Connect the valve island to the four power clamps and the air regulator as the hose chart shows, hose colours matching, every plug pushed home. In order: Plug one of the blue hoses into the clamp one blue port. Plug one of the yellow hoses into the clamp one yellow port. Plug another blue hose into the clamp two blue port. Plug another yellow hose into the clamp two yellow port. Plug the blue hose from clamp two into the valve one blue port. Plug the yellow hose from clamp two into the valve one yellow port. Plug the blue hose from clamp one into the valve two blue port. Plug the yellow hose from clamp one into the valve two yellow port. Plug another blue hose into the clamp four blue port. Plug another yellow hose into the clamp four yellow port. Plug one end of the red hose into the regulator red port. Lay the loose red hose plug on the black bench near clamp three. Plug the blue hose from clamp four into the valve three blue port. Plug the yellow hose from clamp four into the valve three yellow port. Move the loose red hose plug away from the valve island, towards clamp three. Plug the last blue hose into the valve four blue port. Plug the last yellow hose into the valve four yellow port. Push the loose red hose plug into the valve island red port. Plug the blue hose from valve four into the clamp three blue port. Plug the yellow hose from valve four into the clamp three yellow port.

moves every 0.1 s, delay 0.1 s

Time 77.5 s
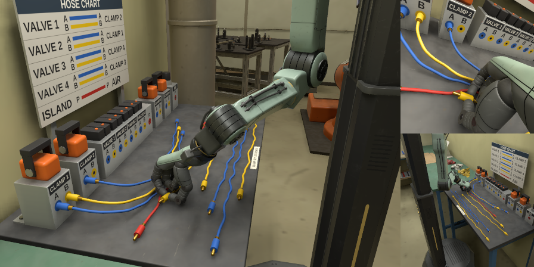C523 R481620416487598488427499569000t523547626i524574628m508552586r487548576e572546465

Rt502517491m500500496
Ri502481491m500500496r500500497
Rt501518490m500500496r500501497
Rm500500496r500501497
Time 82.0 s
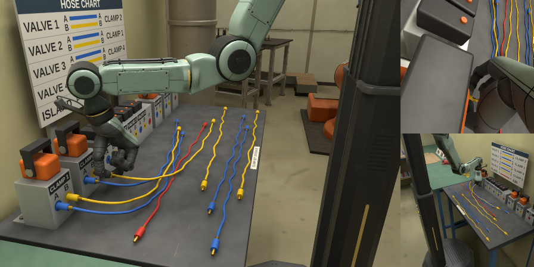C523 R443608422487592463555538574000t522547627i529573629m508554576r486552568e519536443

R514500497
R516496492503496501500
R512489486508488501500
R511487483511482502500
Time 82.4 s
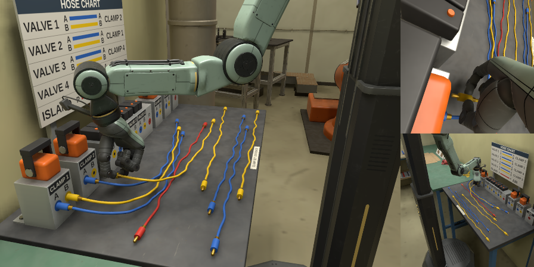C523 R449606419489594467548534581000t522547627i529573629m508554576r486552568e524538441

R515490484513479503500
R519494487514479504500
R520497492513480505500
R521502496511482505500
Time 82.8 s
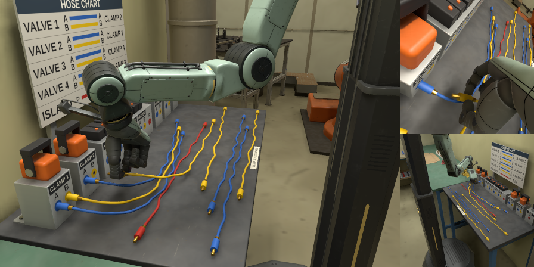C523 R456603414491598484518518597000t522547627i529573629m508554576r486552568e534541438

R523506497509484504500
R529510498507487504500
R536514499506489504500
R540517501505491504500
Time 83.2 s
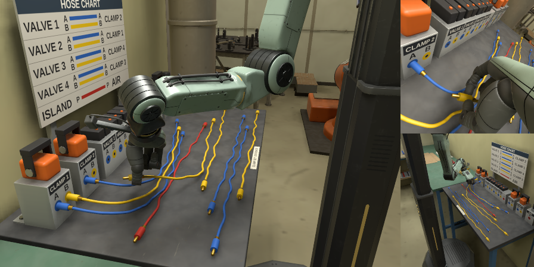C523 R467606413488599493498507600000t522547627i529573629m508554576r486552568e548545442

R539519502504492504500
R532518502503494502500
R522515502502495501500
R512514501
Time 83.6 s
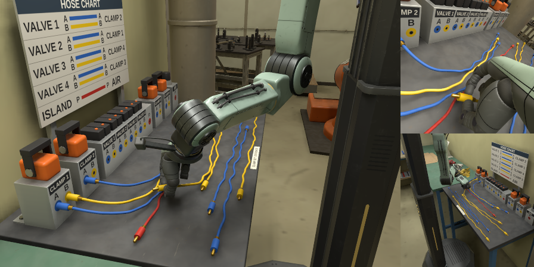C523 R482614414483599497486501599000t522547627i529573629m508554576r486552568e558546450

R505514500500499500500
R501509500
R501504501
hold
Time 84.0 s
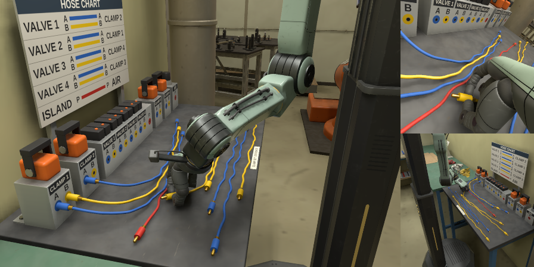C523 R484619414483598497484500599000t522547627i529573629m508554576r486552568e558547450

hold
Ri499480489
Rt502510495i499490495
Rt501500500i500499500
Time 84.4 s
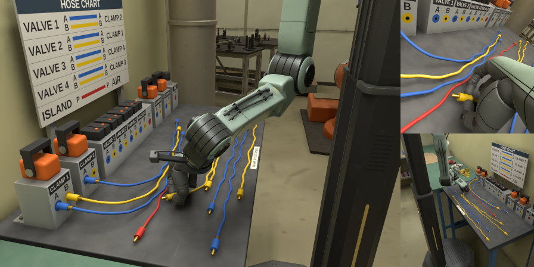C523 R485619414483599497484500599000t522546628i528573630m508554576r486552568e558547450

Rt500499500i501500500
Ri501501500
Rt500500499
Rt500499499i500501499
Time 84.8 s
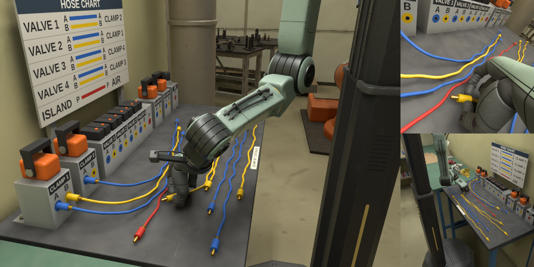C523 R485619414483599497484500599001t522544628i529574630m508554576r486552568e558547450

Rt500494500i499505499m500500501r500499501
Rt500489501i498507500m500499506r500498505
Rt501491501i497505501m500498509r501497508
Rt501495500i497501501m500498509r501497508
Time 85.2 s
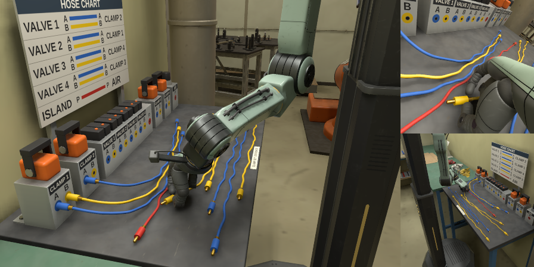C523 R485619414483598497484500599011t522537628i528580630m508553579r486550571e558547450

Rt500499500i497498500m500500507r500499506
Ri498497500m500500505r500500504
hold
Ri499499500r500500502
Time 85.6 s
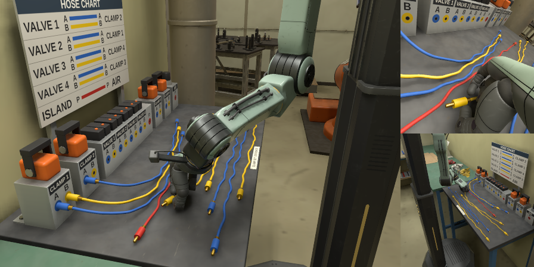C523 R485619414483598497484500599012t522534628i524578630m508552589r487549579e558547450

hold
R500493500
R500483499
R500477500
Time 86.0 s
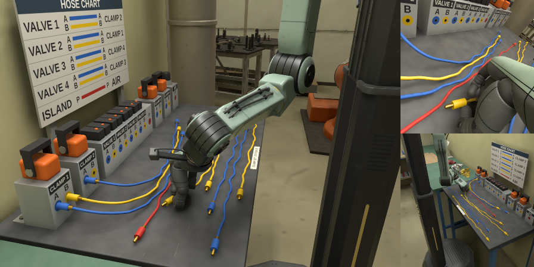C523 R485614414483598497484500599012t522534628i523578630m508552589r486549580e559547451

R500476500
R500481501500496500500
R501489503501490500500
R502495504501484500500
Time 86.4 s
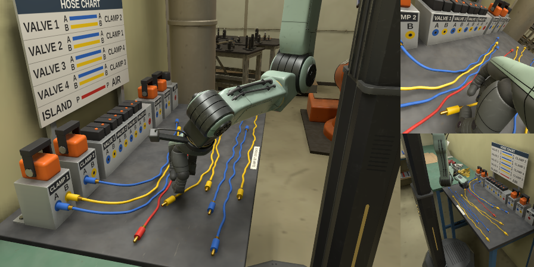C523 R485606415484599496474500596012t522534628i523578630m508552589r486549580e561547453

R502498505500478500500
R502500505499476500500
R502501504499476501500
R502505504500477501500
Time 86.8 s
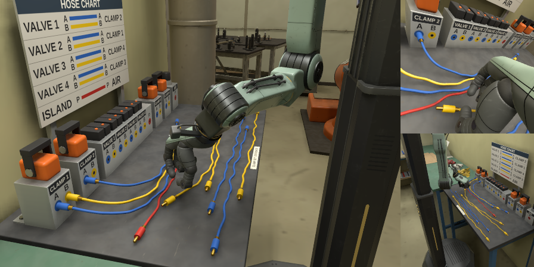C523 R486606416486599490445500583012t522534628i523578630m508552589r486549580e570546464

R503510505500478501500
R502510504500485500500
R501505502499494500500
hold
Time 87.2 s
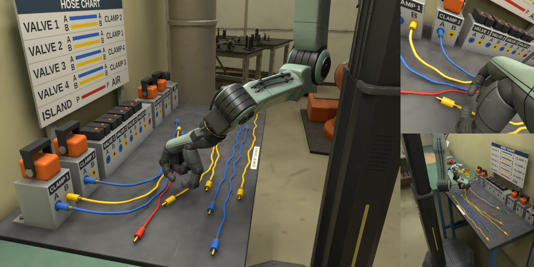C523 R487610418489599488427500569012t522534628i523578630m508552589r486549580e576545470

R500500500500500501500
hold
hold
R498504497500503500500
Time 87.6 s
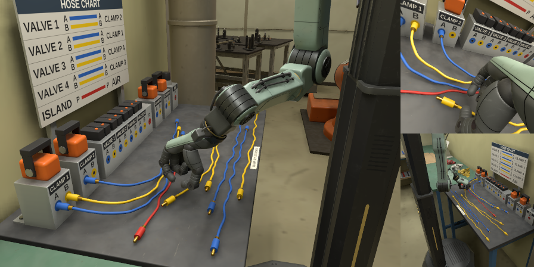C523 R487610418488598488427500569012t522534628i523578630m508552589r486549580e576545470

R494509493500508500500
R492512490500511500500
R492513489500511500500
R494513492500508500500
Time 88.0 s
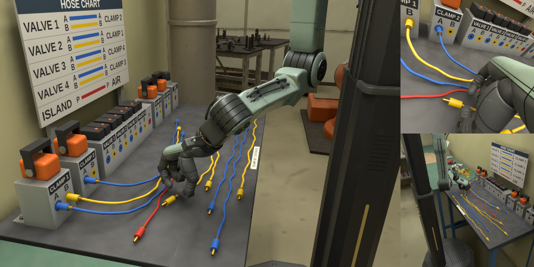C523 R483615413486598489439500579012t522534628i523578630m508552589r486549580e569546463

R496512496500504500500
R499511499
R500510500
R500506500
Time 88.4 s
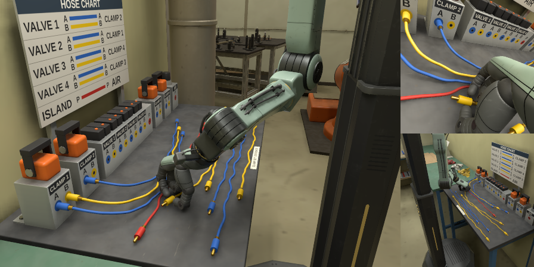C523 R482619413485598490441499581012t522534628i523578630m508552589r486549580e567547460

R500504500
Rt500503501i500497501
Rt500504501i500496501
hold
Ri500495500
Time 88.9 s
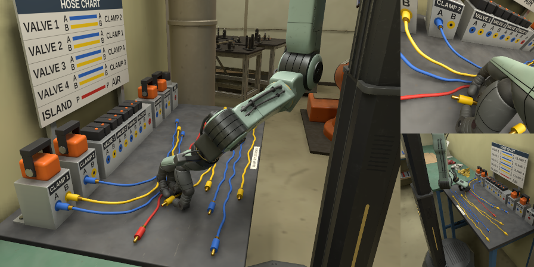C523 R482619413485598490441499581008t522537628i523577631m508552589r486549580e567547460

Rt500502500i501495500
Ri500499500
hold
Rt500502501
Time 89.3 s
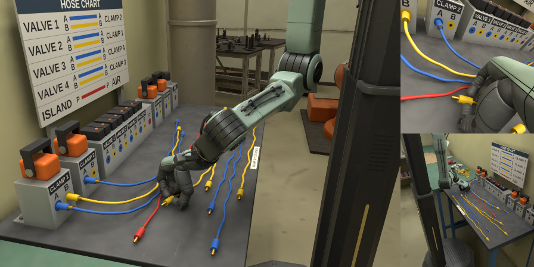C523 R482619413485598490441499581005t522540628i523576630m508552589r486549580e567547460

hold
Rt500502501
Rt500502500
Rt500502500
Rt500502500
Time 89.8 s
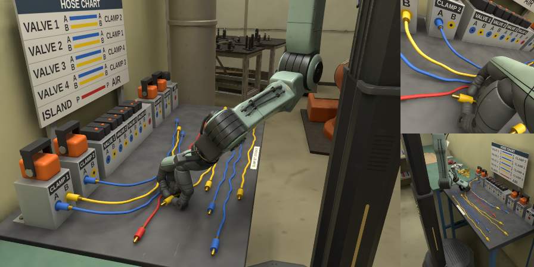C523 R482619413485598490441499581003t522542628i523576631m508552589r486549580e567547460

hold
Rt500502500
hold
Rt500502498i501495498r500500499
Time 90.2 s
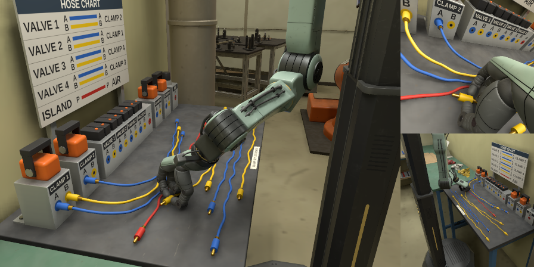C523 R482619413485598490441499581001t522544628i523576630m508552589r486549580e567547460

Rt502511494i503486494m500500497r500500497
Rt503519489i504479489m500500496r500500496
Rt503519489i504479488
Ri504479489m500500496r500500497
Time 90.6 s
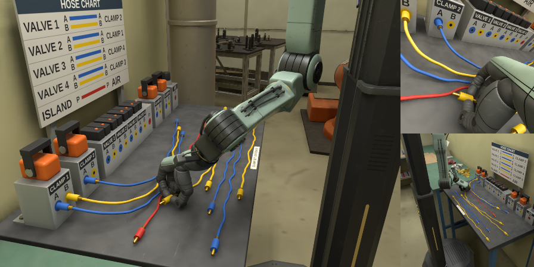C523 R482619413485598491441499581000t523546627i525574629m508552586r486549577e567547460

Rm500500496r500500497
Rm500500496r500500497
Rt502519489m500500496r500501497
Rm500500496r500501497
